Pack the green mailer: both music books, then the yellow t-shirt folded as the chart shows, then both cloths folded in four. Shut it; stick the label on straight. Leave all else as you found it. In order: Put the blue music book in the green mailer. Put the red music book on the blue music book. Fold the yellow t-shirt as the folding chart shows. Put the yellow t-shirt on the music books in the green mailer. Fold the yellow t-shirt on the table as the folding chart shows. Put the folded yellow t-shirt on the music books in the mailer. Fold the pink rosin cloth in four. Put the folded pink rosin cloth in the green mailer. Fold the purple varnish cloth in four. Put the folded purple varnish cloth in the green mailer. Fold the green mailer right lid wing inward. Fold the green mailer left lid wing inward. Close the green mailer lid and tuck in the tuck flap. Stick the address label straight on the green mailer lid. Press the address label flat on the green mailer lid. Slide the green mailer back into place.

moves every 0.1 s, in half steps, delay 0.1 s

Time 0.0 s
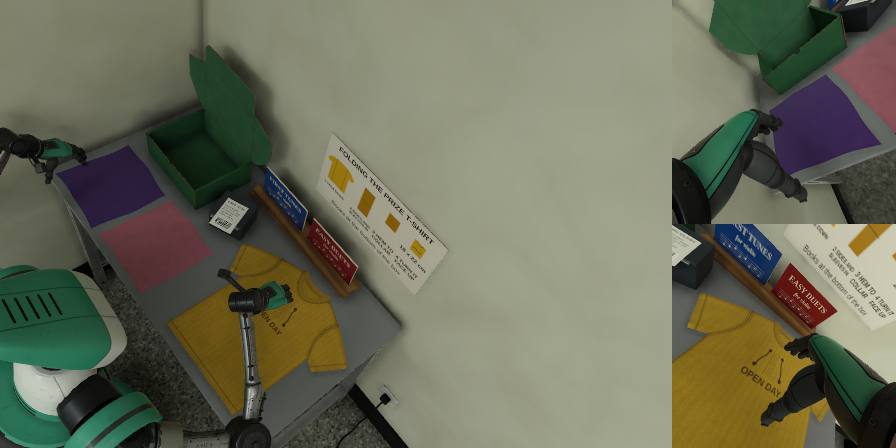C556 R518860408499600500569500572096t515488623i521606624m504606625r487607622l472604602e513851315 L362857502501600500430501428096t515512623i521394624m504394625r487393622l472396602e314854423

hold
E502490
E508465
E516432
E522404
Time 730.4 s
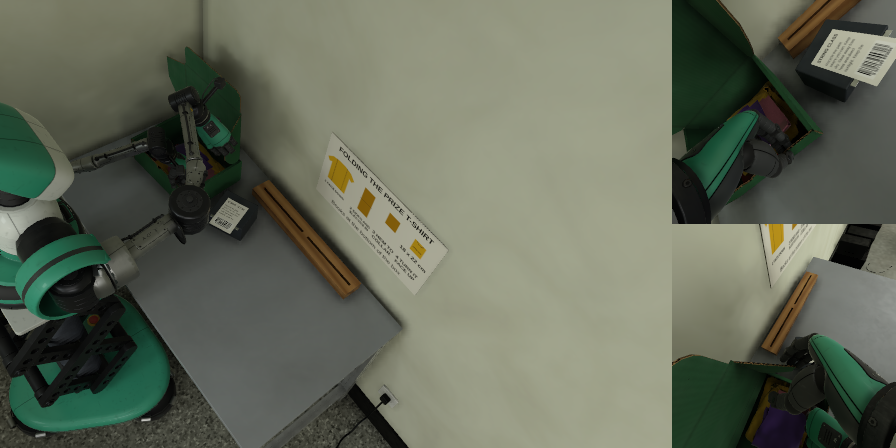C556 R475817523507580559571538441053t515513624i521580625m504581626r488583622l473583610e466779427 L442864507477595479428469438000t516460623i521446625m504445624r487448622l473447609e357844490

R501498498500498500500t500497500m500504499
Rm500501500
Rm500499500
hold
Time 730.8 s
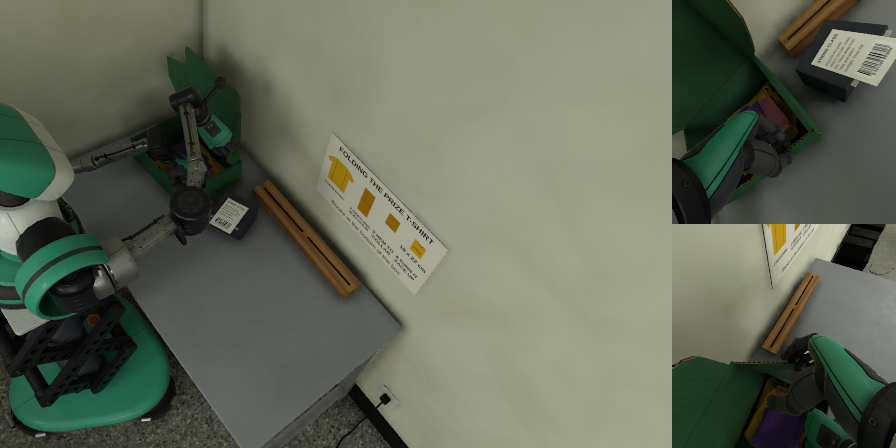C556 R475817523506580559572538442060t515510624i521584625m504586625r488584622l473586610e466779426 L442864507477595479428469438000t516460623i521446625m504445624r487448622l473447609e357844490

Rt500502500i500498500m500499500r500498500l500497500
R501502498500496497500t500505500r500495500l500494500
R504504498498492493500t501512499i500494500m500497499e505494494
R507506498498490490500t501522497i500489499m500493499r500498500l500499500
R507504501499488489500t501521496i500488499m500492499r500497500l500498500
R510506501499486489500t501517496i500490498m500493499r500496500l500497500 Lt500483493
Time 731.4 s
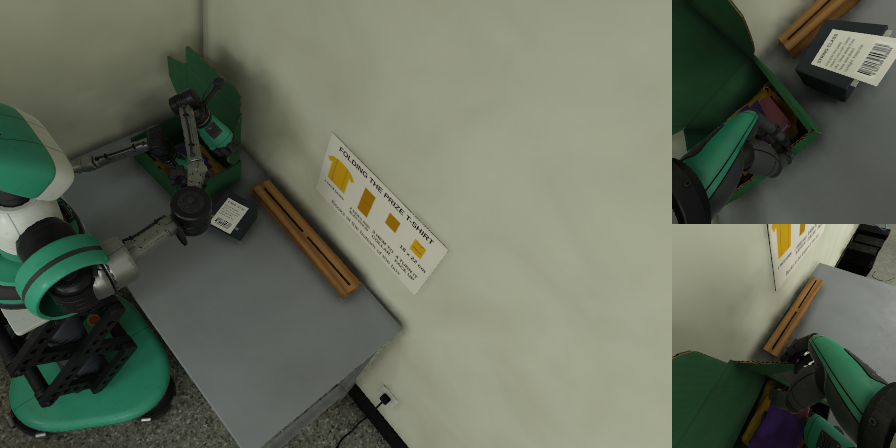C556 R477818523507581559578532447032t516529622i521573625m504580625r488580622l473582610e467778425 L442864507477595479428469438000t516460623i521446625m504445624r487448622l473447609e357844490

R510506501499484486500t499489502i500502501m500495501r500496500
R511508499499484486500l500498500
R510508501499484486500t499487503i500504501m500498501r500501500l500498500
R513510500498484487500t500499501i500499500m500501500r500499500l500497500
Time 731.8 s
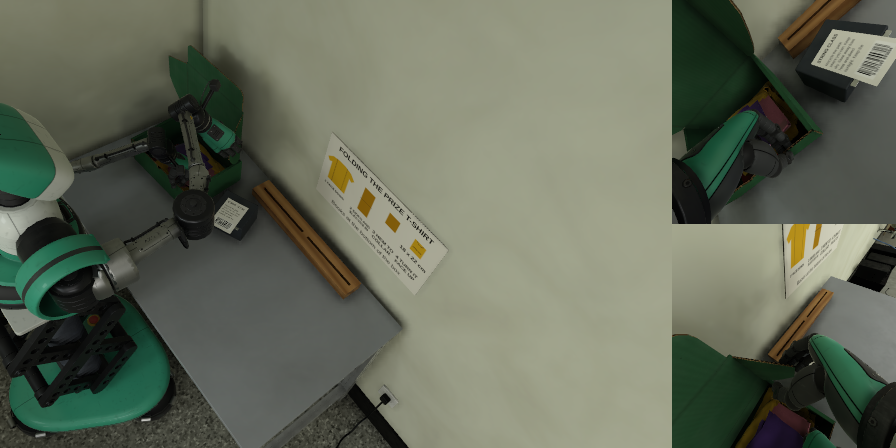C556 R479820523508580559585525455038t515522624i521574625m504575625r488576621l473578610e470778423 L442864507477595479428469438000t516460623i521446625m504445624r487448622l473447609e357844490

R510508501498486487500t500509499i500496499m500500499r500499500l500495500
R508506499499488489500t500510499i500495500r500499500
R506504500499488492500t500509499i500496500m500498500r500499500l500496500
R506504500499492492500t500497501i500501501m500500501l500500499
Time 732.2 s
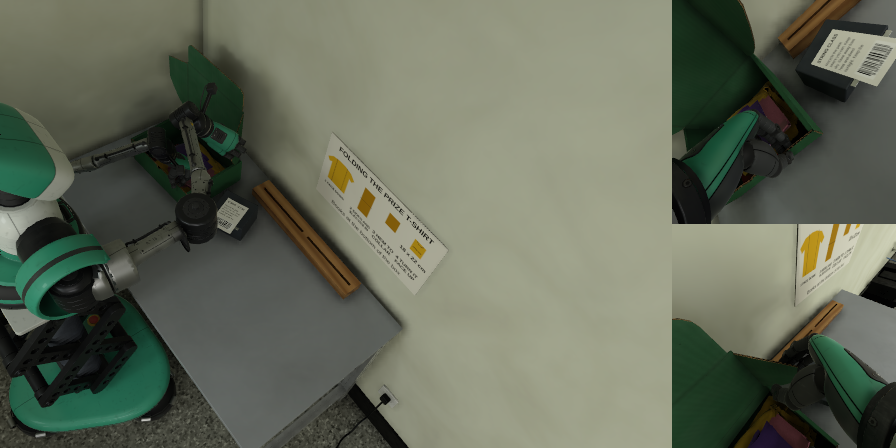C556 R481822523509580559591517463029t515529623i521570625m504575624r488576622l473574610e471779421 L442864507477595479428469438000t516460623i521446625m504445624r487448622l473447609e357844490

R506502500500494494500t500496501i500498500m500496501r500495500l500498500
Rm500495500
Ri500498500m500495500r500495500l500498500
Rt500506499i500497500m500499500r500496500
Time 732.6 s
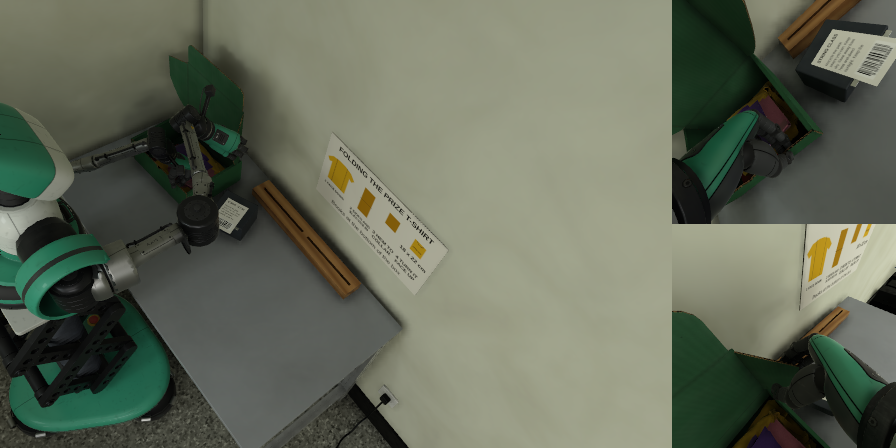C556 R481822523509580559593514467029t515526624i521568625m504571625r487572622l473571609e472779420 L442864507477595479428469438000t516460623i521446625m504445624r487448622l473447609e357844490

Rt501515496i500492498m500498499
Rt500499500i500499500m500499500r500499500l500499500
Rt500500501i500497500m500495500r500495500l500495500
Ri500499501r500495500
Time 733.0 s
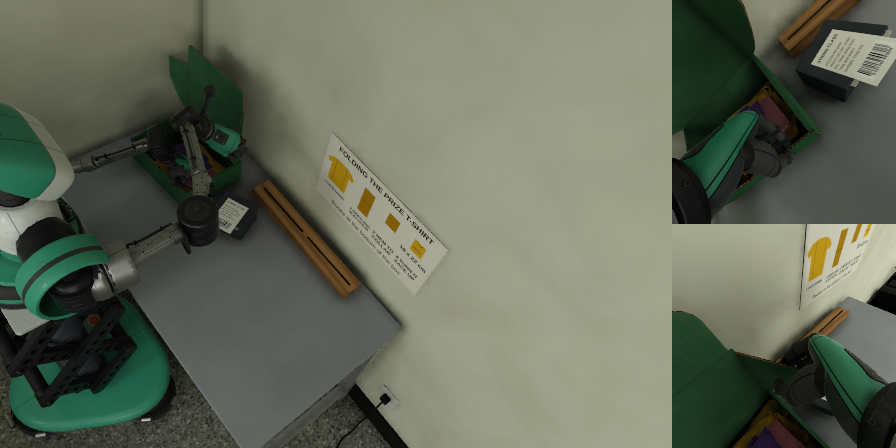C556 R481822523509580559593514467019t515533623i521564625m504569625r487569622l473570609e472779420 L442864507477595479428469438000t516460623i521446625m504445624r487448622l473447609e357844490

Rm500495500r500495500l500496500
Rt499500500i501500500m500499500r500499500l500498500 Lt500482492i499513494
Rt500506498i500497499m500498499r500498499
Rt501511497i500494498m500497499r500498499l500495500
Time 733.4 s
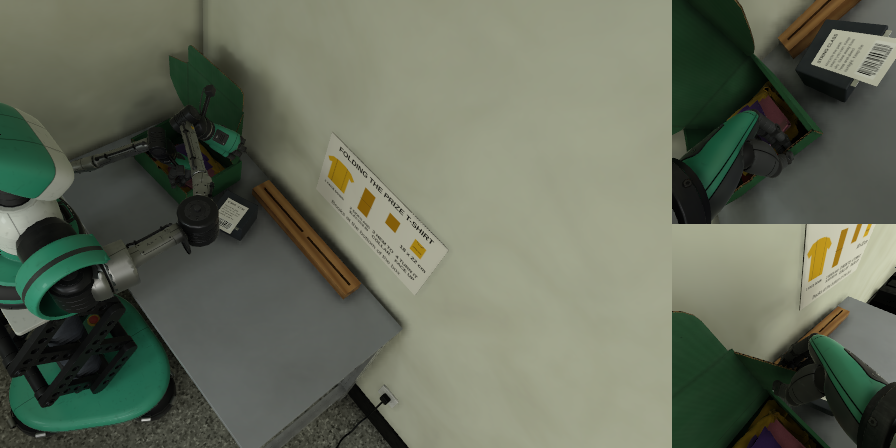C556 R482822523509580559593514467017t515531624i521563625m504564625r487565622l473565609e472779420 L442864507477595479428469438000t516460623i522446625m504445624r487448622l473447609e357844490

Rt502517494i499491497m500495498r500497499
Rt503521491i499489496m500494498r500497499
Rt502516493
Ri500490497m500496499r501498500l500499500
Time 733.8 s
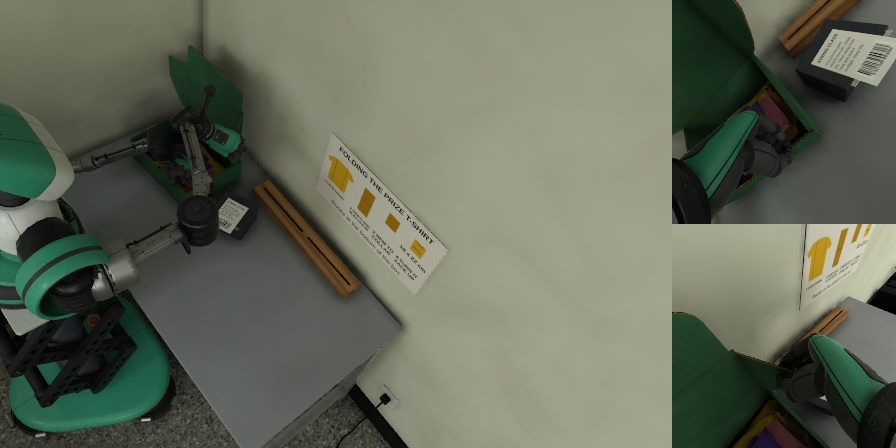C556 R481822523509580559593514467000t516544620i520557623m504560624r487563621l473561609e472779420 L442864507477595479428469438000t516460623i522446625m504445624r487449622l473447609e357844490

Rm500496499l500499500
Rt502514494i500489496m500495498l500498500
Rt502515494i499488496m500494498r500497499l500498500
Rl500498500 Lr501500500
Rt502516493
Rt502517492i500487495m500494498l500498500
hold
Lr500499501
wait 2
Lt501483493i498512495m499499501r500504498
R499502502
hold
Lt500483493m501504498r500501500
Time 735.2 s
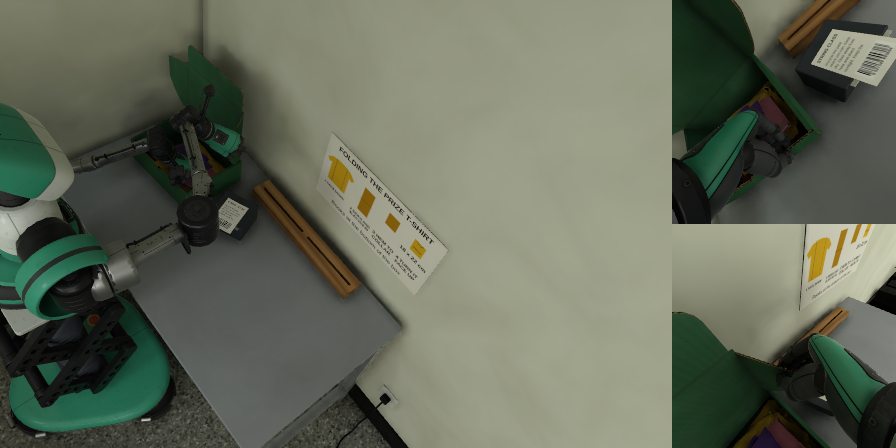C556 R481822523509580559593514467000t516544621i522556624m504559624r488561621l472556609e472779420 L442864507477595479428469438000t515460623i520446625m504445625r487448622l473447609e357844490

hold
Li500513495m501502499
R500502500500502500500
R498502499500504500500
R498502499500508500500t502518492i498487495m501493498r500499500
R496500499500510503500
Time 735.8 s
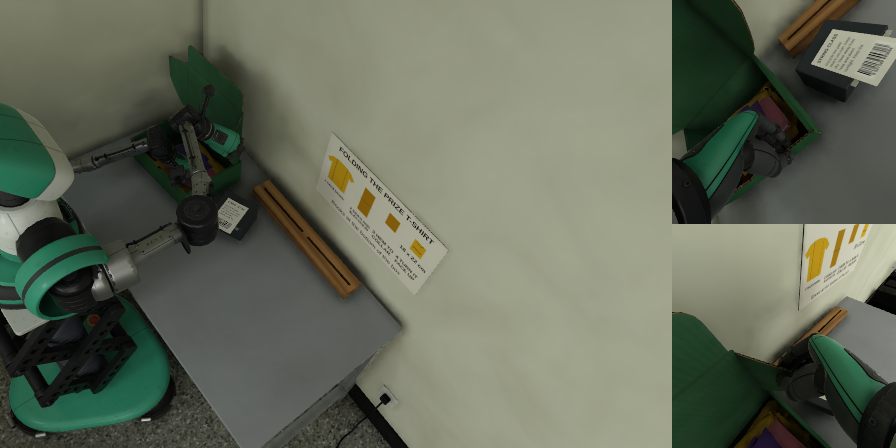C556 R481822523511580559592514464000t516544621i522556624m504559624r488562621l472556609e471779421 L442864507477595479428469438000t516460623i522446625m505446625r487448622l473447609e357844490

R494500498500514503500
R495502496502516501500t503520491i499487495r500498499l500499500e490496512
R495500496502516501500
R497500497500516503500
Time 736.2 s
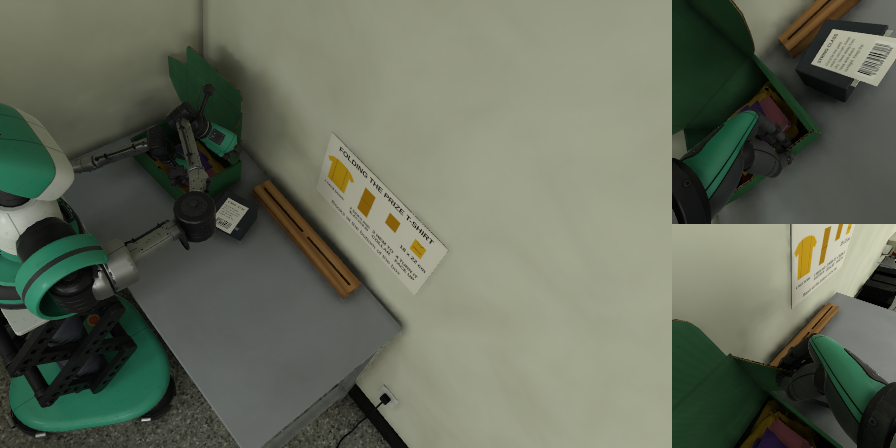C556 R480822522516580558588515455000t516543622i521555625m505559625r488563622l472556609e469779423 L442864507477595479428469438000t516460623i522446625m505446625r487448622l473447609e357845490

R497500497500518503500
R495500496502518501500
R494500498503518503500
R496500499502520504500 Lm499500500r500502499
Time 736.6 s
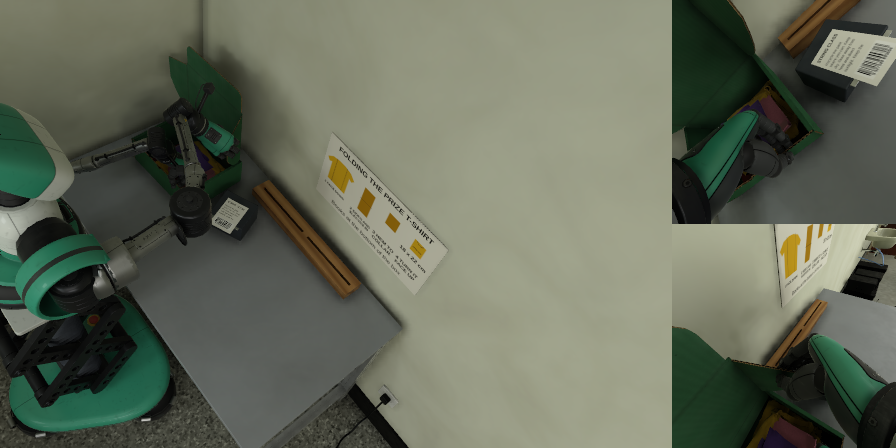C556 R480822522522579557582517445000t515543622i521554624m505559625r488564622l472555609e466779426 L441864507477595479428469438000t516460623i522446625m505446625r487448622l473447609e357845490

R496500499502520504500
R496500499502520504500
R496500499503518503500
R497500500502518501500t505522489i500489495m500492496
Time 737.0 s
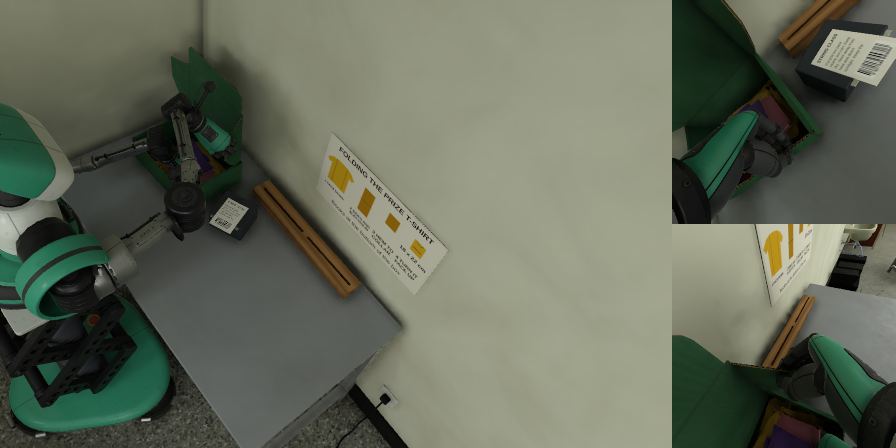C556 R479822522528579554573519435000t515543622i521554624m505559625r488564622l472555609e462780430 L441864507477595479428469438000t516460623i522446625m504445625r487448622l473447609e357845490

R497500500502518501500
R497500500502518501500
R499500502503518503500
R499500502502518501500
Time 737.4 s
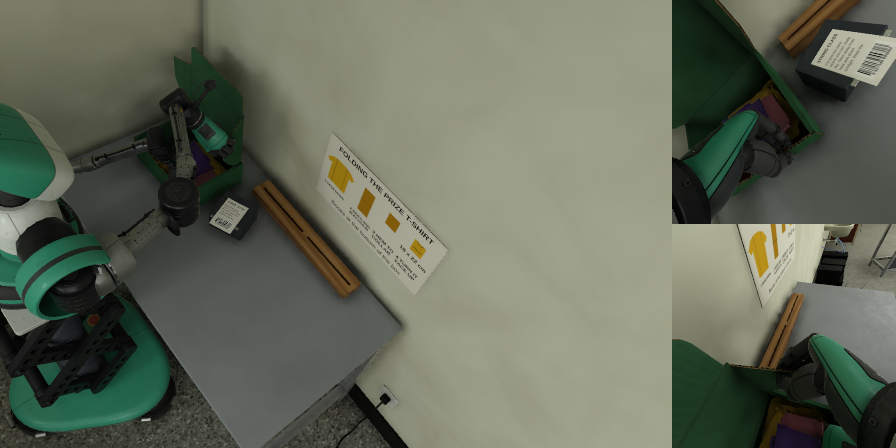C556 R478822522534579551565520426000t515542622i522553624m504559625r488565622l472555609e458780434 L441864507477595479428469438000t516460623i522446625m504445625r487448622l473447609e357845490

R499500502502516501500
R499500502502512501500t507522489i498491496
R500500500502508501500
hold
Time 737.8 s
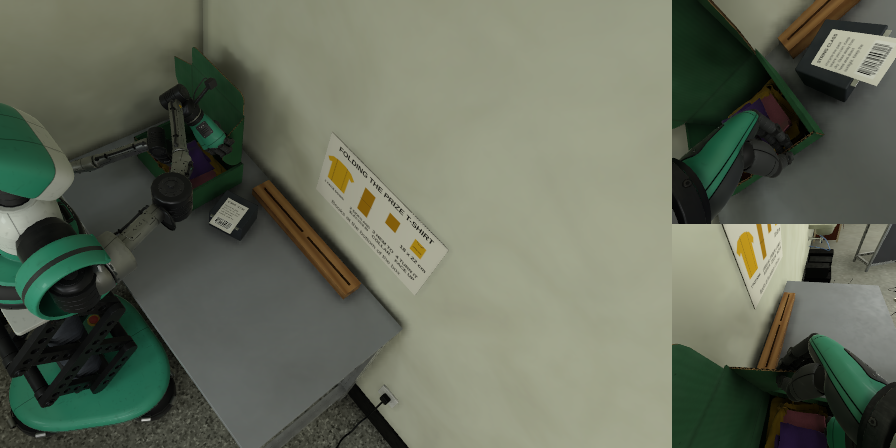C556 R478822522537579548558520421000t514542622i521553624m504559625r488566622l472555609e454781436 L441864507477595479428469438000t516460623i522446625m504445625r487448622l473447609e358845490

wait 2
R501502498
R503502497 L501500498500504500500
R507500495t508523489r500495499 L501500498500506500500t501482492i498513494r501503499
R508500494502500501500 L501500498500508500500
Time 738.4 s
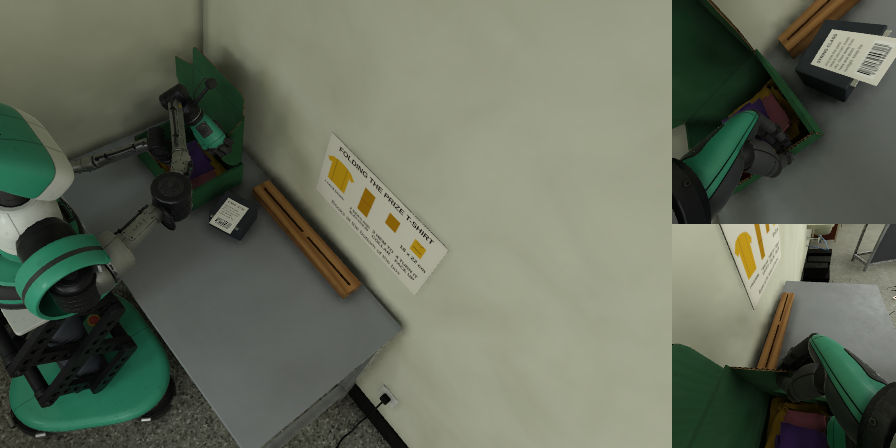C556 R478822522538579548558520421000t514542622i520553624m504559625r488565622l472555609e454781436 L442864507477595480427469439000t516460623i522446625m504445625r487448622l473447609e357844490

R509502492502498501500 L501500498499508502500
R509502492e513494490 L501498498499510502500
R509502492 L501500498500510500500
R511502493499500502500 L501500498500510500500
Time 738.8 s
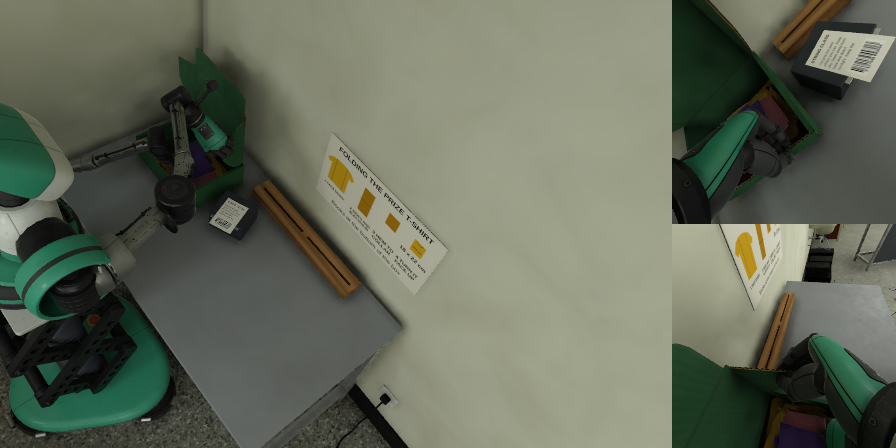C556 R480822521537579549559521422000t515542622i520553624m504559625r488565622l472555609e457780434 L442864507475595481423469444000t516460623i521446625m504445625r488449622l473447609e357844491

R508502494499498502500 L500500497500508500500
R508502494 L500500497499508502500
R507502495t509523488i500492496 L500500497499506502500
R507502495 L501500498500504500500
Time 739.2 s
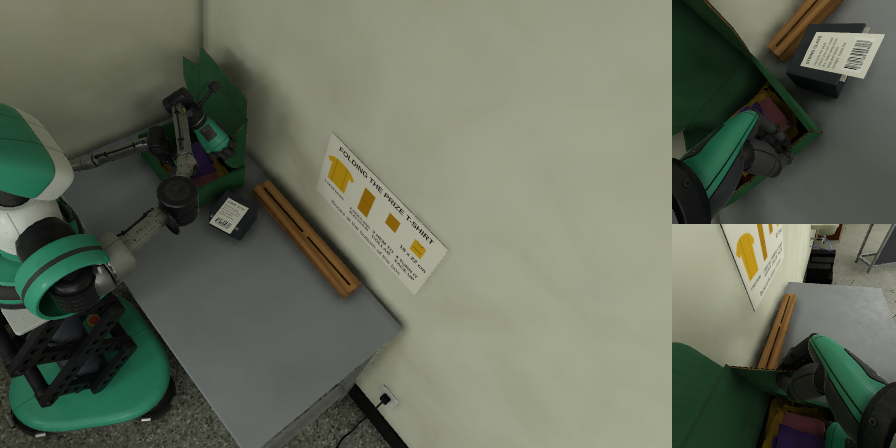C556 R481822520536579549560520423000t515542622i520553624m504559625r488565622l472555609e459780433 L442864507474595483420469448000t516460623i521445625m504445625r488449622l473447609e357844492

Lt500483492m501502499r500500501
Lm501503498r500499501
R500502500502500501500 Lm500502499
hold
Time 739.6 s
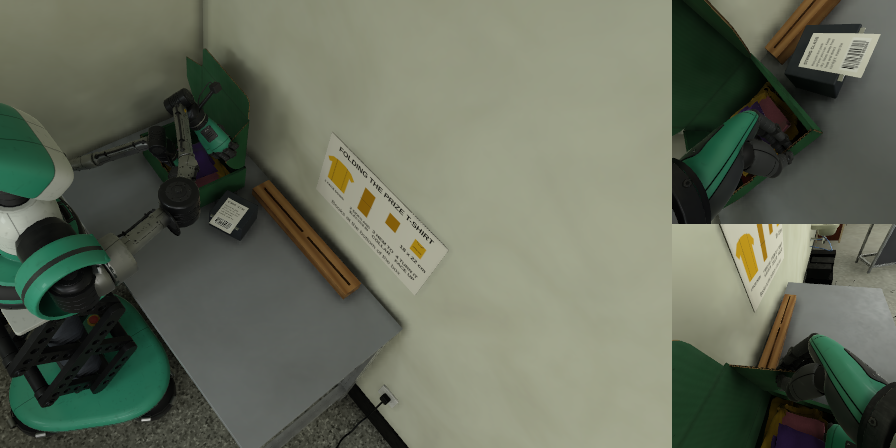C556 R481822519536579549561520423000t515542622i521554624m504559625r488565622l472555609e459780432 L442864507474595484419470449000t516460623i521446625m504446624r488448623l473447609e357844492

Lm500501500r500500499
Lt500487495i499510496
R501502498500500500500 Lt500495499i500504499m501500500r500501500
R501502498500496500500 Lt500501500i500499500m500500499r500500501
R503502500502494501500 Lt500501500i500499500m500499500r500499501l500498500
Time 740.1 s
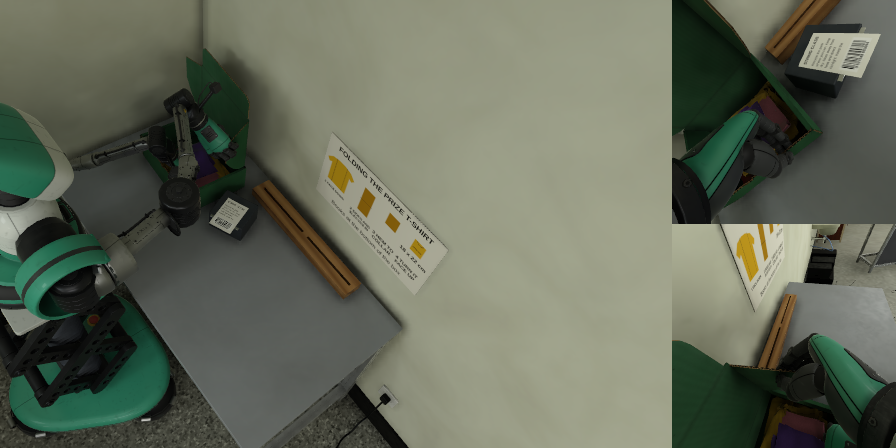C556 R481822519535579549561520424000t515542622i521554624m504559625r488565622l472555609e460780432 L442864507474595484420470449000t516461623i522445625m504445625r488448623l473447609e357844492

R503502500502492501500 Lt500499500i500501500m499500500r501500500l500499500
R503502500502490501500 Lt500499500i500501500m500499500r500499500l500499500
R501502498502490501500 Lt500502500i500498500m500497500r500497500l500497500
R501502498502490501500 L498500499499498502500t500505499i500495499m500495500r500495500l500495500
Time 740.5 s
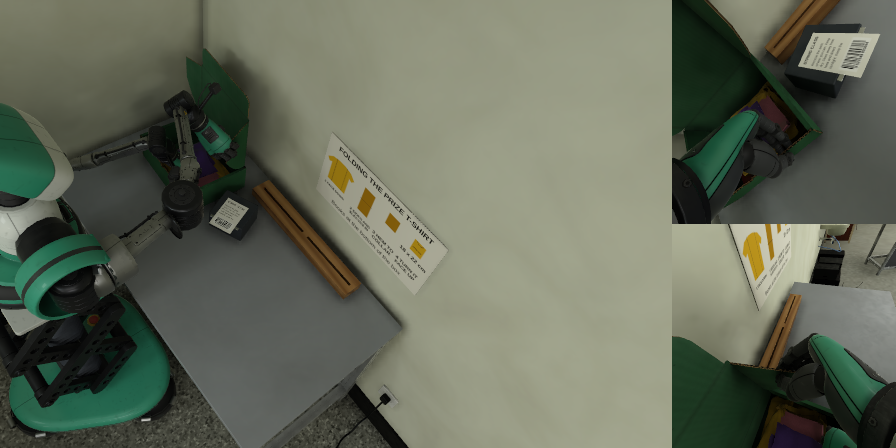C556 R481822519532579552566520428000t516543622i521554624m504559625r488564622l472555609e463780430 L442864507474595483419469449003t516462624i522444626m504445624r488447623l473446609e357844492

R503502500500488500500 Lt500502499i500498499m500499500r500498500l500498500
R503502500500488500500 Lt500505500i500493499m500495500r500493499l500493500
R503502500502490501500 Lt500504501i500496500r500490499l499491500
R500502500502494501500 Lt499507501i500494501m500493501r500490499l499491500
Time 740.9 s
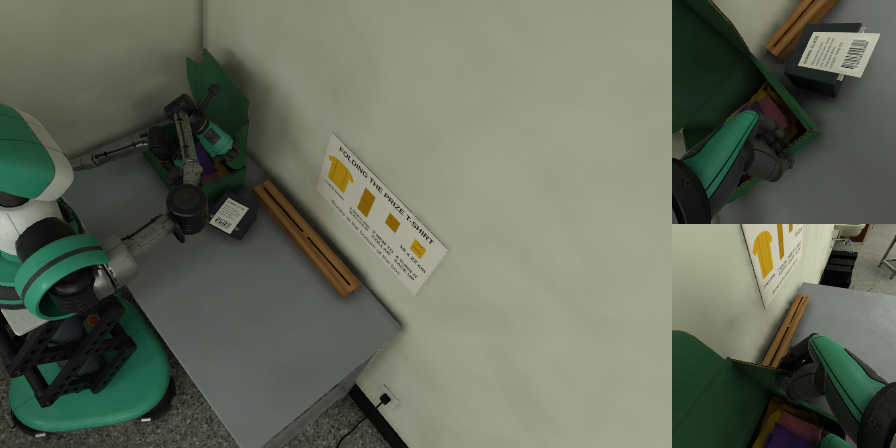C556 R482822519528579554572520434000t516543622i521555624m504559625r487563622l472555609e465780427 L442864506474595483420469449012t516466623i521438624m504440624r488441623l473440609e357844491

R500502500500496500500t508522489i499490496m500491496 Lm500495501l500493500
hold
hold
Lt500501501
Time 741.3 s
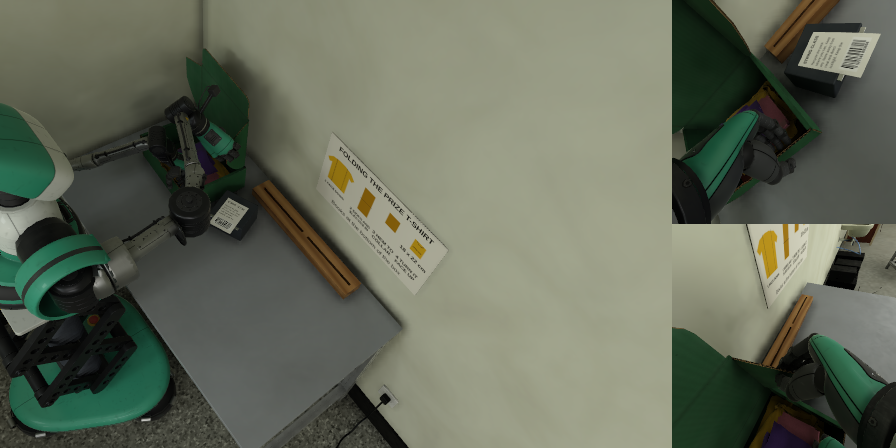C556 R482822519527579555574520436000t517543622i521555624m504559625r487563621l472555609e466780426 L442864506474595483420469449024t515472624i522434625m504434625r488433622l473431609e357844492

hold
L502498501501498498500
L502492501503498497500
L499482502504498495500
L496474502504498493500
L496470505506496490500
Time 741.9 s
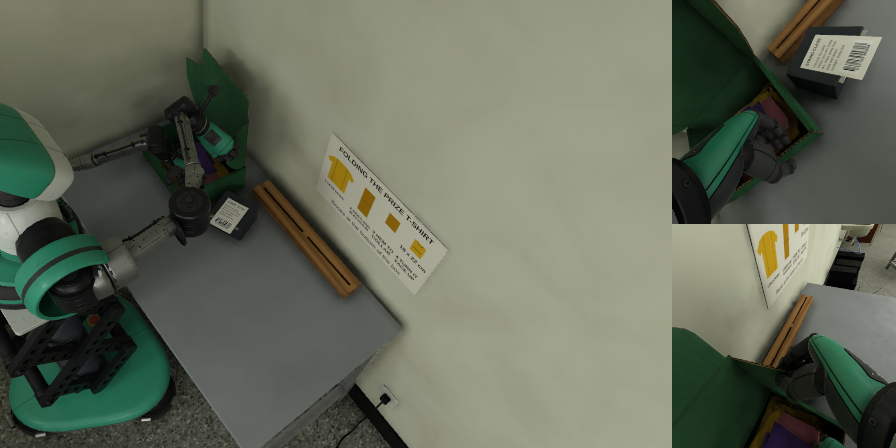C556 R482822519527579555574520436000t517543622i521555624m504559625r487563621l472555609e466780426 L442862507477596484420472447024t515473625i522434625m504434625r488433622l473431609e356844492

L494470508506496490500
L491474513508494491500t500501500i499498500m500499500r500499500l500499500
L484480531509492489500
L474484552509488489500t500502500i500498500m500498500r500498500l500498500
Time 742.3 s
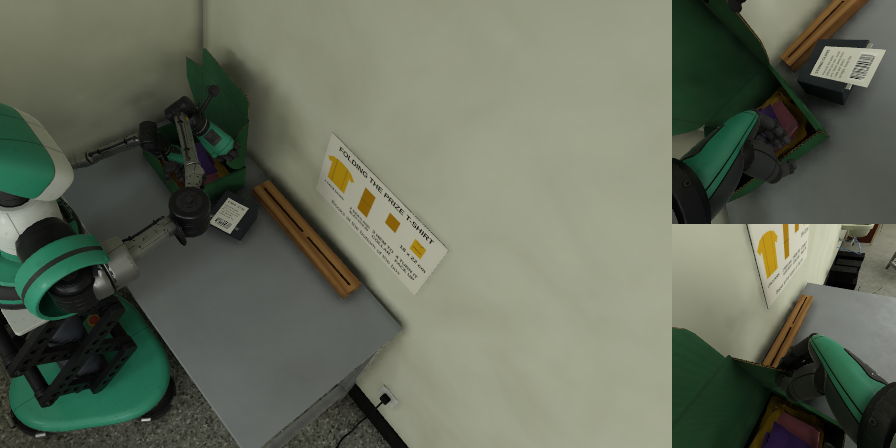C556 R482822519527579555574520436000t517543622i521555624m504559625r487563621l472555609e466780426 L440856509484598489420481443025t515473625i521433626m504433625r488433622l473431609e353844492

L464486577508486488500
L460486590508486488500t500502500i500499500m500498500l500498500
L459486594509486489500i500499500
L465484591509488492500t501502500i500498500r500499500
